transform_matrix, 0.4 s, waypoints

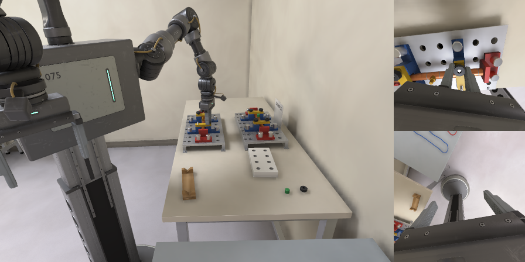R 353 -159 389, 0 0 -100, 0 -100 0, 110. L 1 634 108, 0 0 -100, 42 -91 0, 25. Camera 801 -205 611, -66 61 -43, 70 71 -6
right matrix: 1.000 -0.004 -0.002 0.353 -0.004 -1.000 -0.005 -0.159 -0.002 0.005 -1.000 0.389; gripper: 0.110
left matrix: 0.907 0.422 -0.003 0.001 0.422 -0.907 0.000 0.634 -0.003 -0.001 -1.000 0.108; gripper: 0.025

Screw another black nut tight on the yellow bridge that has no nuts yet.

right matrix: 1.000 -0.003 -0.001 0.353 -0.003 -1.000 -0.004 -0.160 -0.001 0.004 -1.000 0.390
left matrix: 0.993 -0.120 -0.002 -0.001 -0.120 -0.993 0.001 0.632 -0.002 -0.001 -1.000 0.108; gripper: 0.017
